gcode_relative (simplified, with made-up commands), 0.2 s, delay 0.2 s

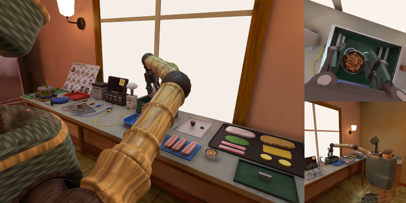R 966 190 1019, 35 0 -94, -2 -100 0, 58. Camera -52 -444 1335, 80 51 -31, 55 -84 3

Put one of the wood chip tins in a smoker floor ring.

G91 G1 X2.0 Y1.2 Z-11.6 A0.0 B0.0 C0.0 S54.8
